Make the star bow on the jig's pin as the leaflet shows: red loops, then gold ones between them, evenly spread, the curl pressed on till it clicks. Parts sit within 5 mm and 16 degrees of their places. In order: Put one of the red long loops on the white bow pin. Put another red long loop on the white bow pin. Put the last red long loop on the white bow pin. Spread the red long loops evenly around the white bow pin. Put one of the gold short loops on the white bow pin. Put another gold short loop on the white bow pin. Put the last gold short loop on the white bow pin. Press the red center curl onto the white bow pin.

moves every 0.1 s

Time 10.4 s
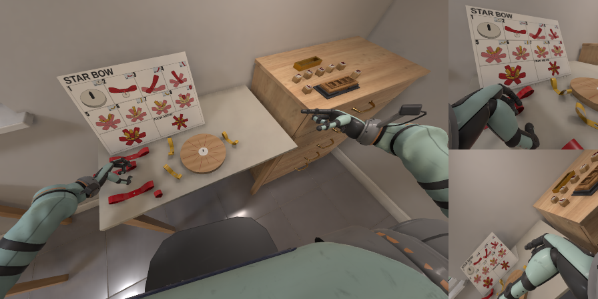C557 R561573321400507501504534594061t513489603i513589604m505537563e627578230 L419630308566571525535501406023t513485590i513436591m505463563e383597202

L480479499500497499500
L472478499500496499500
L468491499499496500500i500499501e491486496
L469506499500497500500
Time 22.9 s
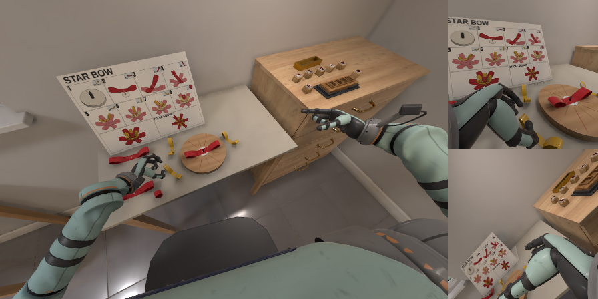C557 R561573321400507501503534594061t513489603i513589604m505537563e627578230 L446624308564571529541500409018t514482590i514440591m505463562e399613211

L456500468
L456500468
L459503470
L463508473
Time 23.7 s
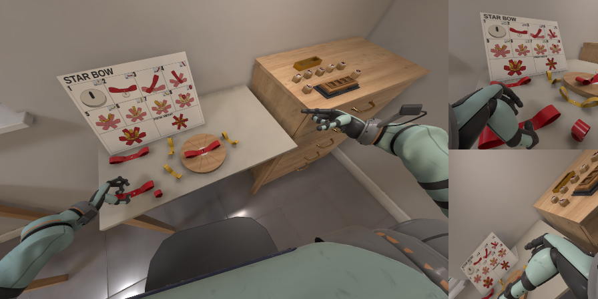C557 R561573321400507501504534594061t513489603i513589604m505537563e627578230 L422631291564571529541500409018t514482590i514440591m505463562e384590186

hold
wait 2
R500499500
R500503502500500501500
R499509507499501502500e495513505
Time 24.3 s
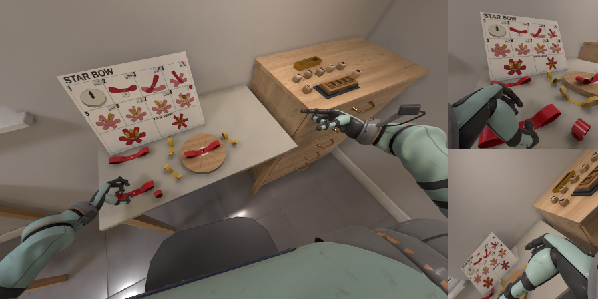C557 R561574322400507501503534594061t513489603i513589604m505537563e627579231 L422631291564571529541500409018t514482590i514440591m505463562e384591186

R497516512497502503500e491522510
R492523517496502503500e487529515
R483530522495501504500e482534522
R471536526493499504500e475538530
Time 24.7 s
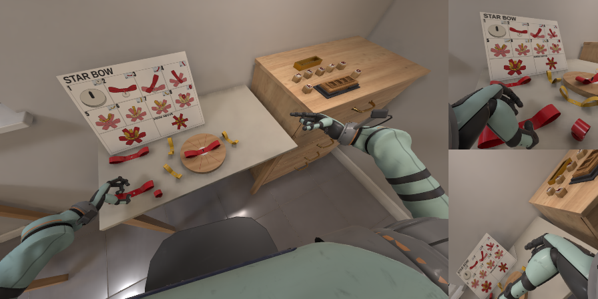C557 R558582328400502503503538592061t513489603i513589604m505537563e621591238 L422631291564571529541500409018t514482590i514440591m505463562e384590186

R455540528491497503500e468540538
R436541527491494501500e460539545
R415538523492490499500e452535553
R396532515493487495500e444527559
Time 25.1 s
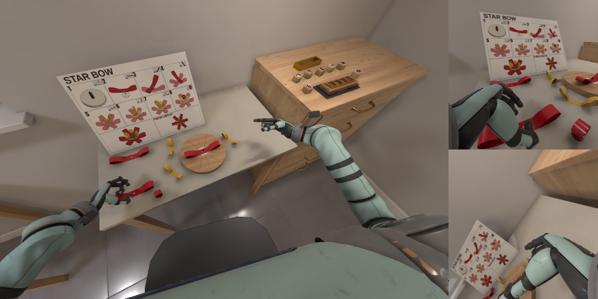C557 R529602341400497492491551586061t513489603i513589604m505537563e603609258 L422631291564571529541500409018t514482590i514440591m505463562e384591186

R382524504496484491500e437516562
R374514491500481487500e431505563 L499499499501500500500
R374507476505480483500e427493560
R380502464512480479500e425483554
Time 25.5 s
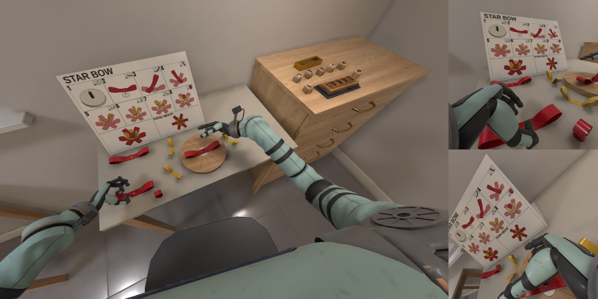C557 R481611339406510468478555581061t513489603i513589604m505537563e573612285 L422631291564571529541501409018t514482590i514440591m505463562e384590186

R393498457518482478500e426473546
R410498455522484479500e431467537
R427497458526487480500e436464527
R442497463528489483500e443464518 L502498499
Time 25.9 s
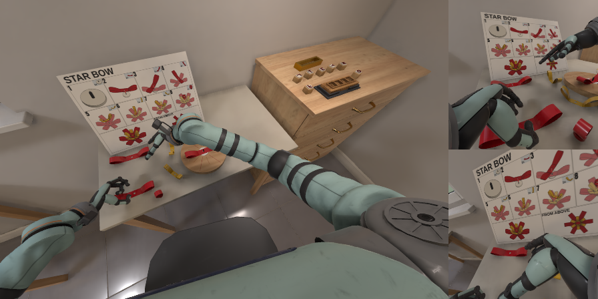C557 R434613319429554454470535588061t513489603i513589604m505537563e543599301 L423632290564571530541501409018t514482590i514440591m505463562e385591186

R456496470527491487500e452466511
R467496477525494490500e461470506
R477496483521495493500e470476503
R485495489515496496500e479483500
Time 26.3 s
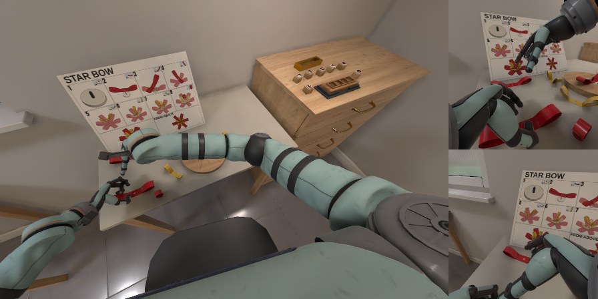C557 R418613309445579472463507593061t513489603i513589604m505537563e526586305 L423631291564571530541501409018t514482590i514440591m505463562e385591186

R492496494509498498500e488489499
R498497497504500499500
hold
hold
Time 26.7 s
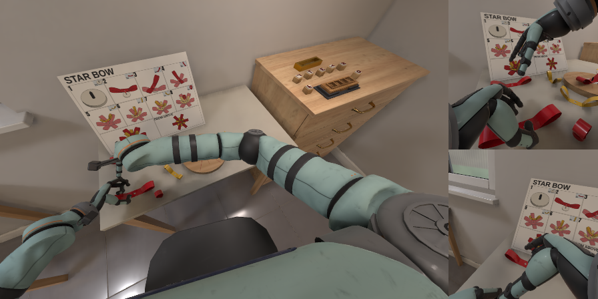C557 R416612308447582478462500592061t513489603i513589604m505537563e522583305 L423632291564571530541501409018t514482590i514440591m505463562e385591186

hold
R501499499
R502498499
R502497498
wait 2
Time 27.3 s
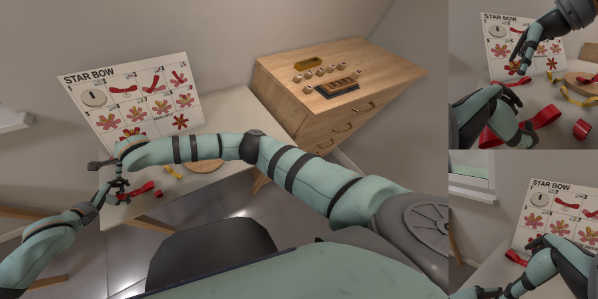C557 R416612308447582478462500593061t513489603i513589604m505537563e522583305 L423632291564571530541501409018t514482590i514440591m505463562e385591186

hold
R499503506t500505501i500496501
R496509513t500509500i500491499
R492515520t500511496i500487493
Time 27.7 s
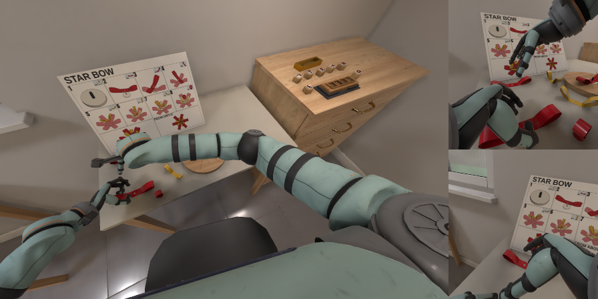C557 R414616312447582478462500592050t513496604i513581604m505537563e522583304 L423632291564571530541501409018t514482590i514440591m505463562e385591186

R489520526t500512490
R488523526500499501500t500504494i500496494e485487498
R490523523t500503494i500498496e483482499
R495519516t500504500i500495499m500500499e486487497
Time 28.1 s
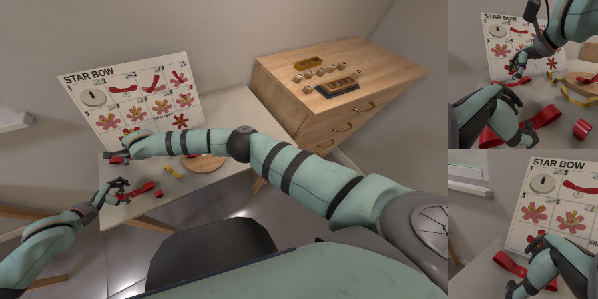C557 R409626323447582477461500592037t513505596i513573596m505537563e516578303 L423632291564571530541501409018t514482590i514440591m505463562e385591186

R499514507t500502497i500499498e490493497
R501506501t500503499i500497500e495497498
Rt500506499i500495499m500500497
Rt500499499i500502499m500500501
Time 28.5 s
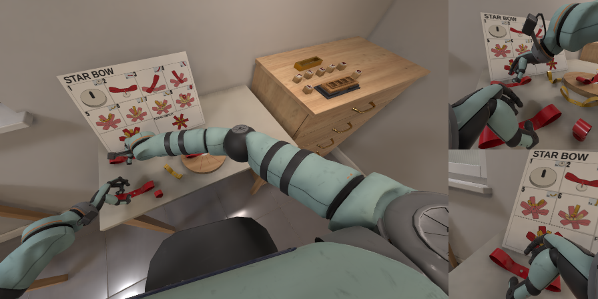C557 R409629324447582477461500592030t513510595i513568595m505537561e514576302 L423631291564571530541501409018t514482590i514440591m505463562e385591186

Rm500500501
hold
hold
hold
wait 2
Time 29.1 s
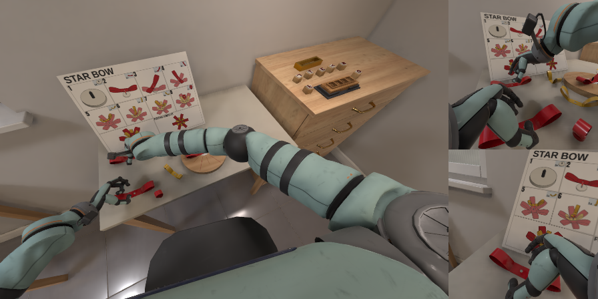C557 R409629324447582477461500592036t513507594i513573594m505537562e513576302 L423631291564571530541501409018t514482590i514440591m505463562e385591186

R501505499498502499500e494497497 Lt500501500i500498500
R501511499497504498500e489496494
R500513499497503498500e490500491
R500512499e491504490
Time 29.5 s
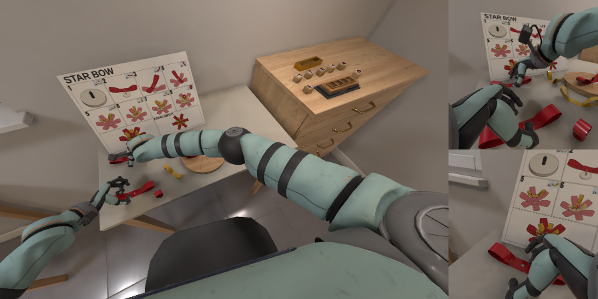C557 R409635324448582476465505593036t513506594i513573594m505537562e511576300 L423631291564571530541501409020t514483590i514438591m505463562e385591186

R501511500e493505491
R502509500
R502505499
R502501497
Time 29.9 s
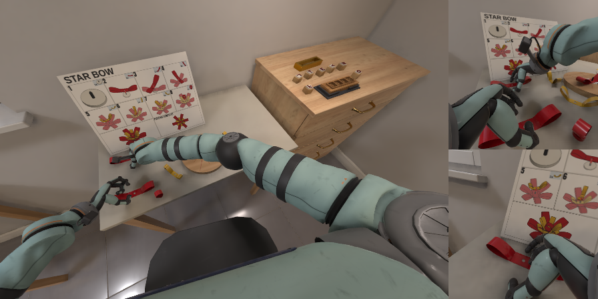C557 R409638324448582476465505593036t513506594i514573594m505537562e509578298 L423631291564571530541501409020t514483590i514438591m505463562e385591186

R503500494
R505500490i499499501
R506500487i498498501
R507500486i498497501
